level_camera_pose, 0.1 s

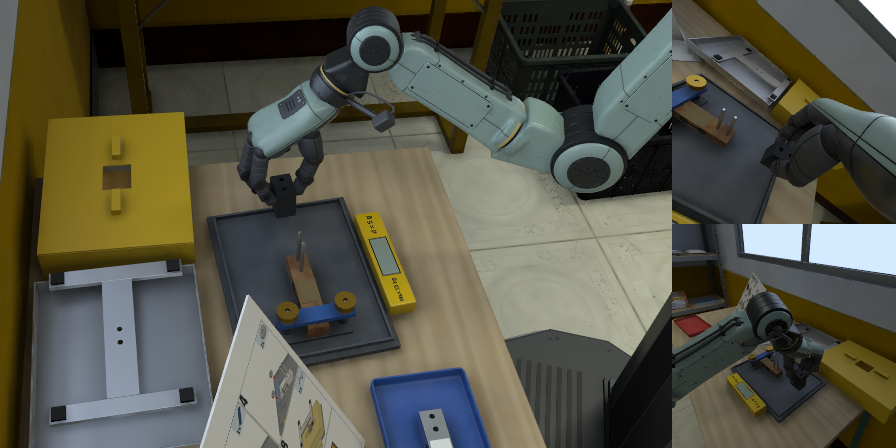R -12 858 846, 1 100 -1, -96 1 -28, 23, tips 20 34 148, 31 77 150, 9 77 150, -14 51 67. Base. Camera 951, 6 74 67, 100 -8 0
R497715461501600499404501472023t500500500i500500500m500500500r500500500 B500500500

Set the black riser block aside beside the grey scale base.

R497721462500600500404500473009t504537485i497482494m498482492
